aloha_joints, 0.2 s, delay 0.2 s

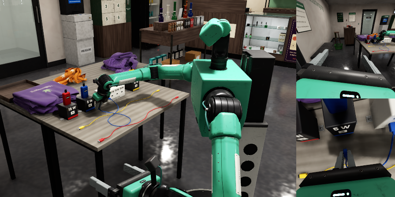R joints 70 47 -73 92 -127 88 78, 699 -344 50, 33 -25 -91, -58 -81 1, 12. L joints 4 47 57 97 111 -88 125, 451 620 301, 78 -62 -7, -62 -76 -21, 110. Torso joints 560. Base. Camera 340 1202 772, 2 -92 -39, -100 -3 1
[0.071, 0.823, 0.991, 1.688, 1.945, -1.528, 2.176, 1.00, 1.230, 0.820, -1.280, 1.605, -2.223, 1.536, 1.361, 0.11, 0.560, 0.000, 0.000, 0.000]

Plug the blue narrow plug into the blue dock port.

[0.071, 0.823, 0.991, 1.688, 1.945, -1.528, 2.176, 1.00, 1.231, 0.820, -1.279, 1.593, -2.223, 1.530, 1.352, 0.00, 0.560, 0.000, 0.000, 0.000]
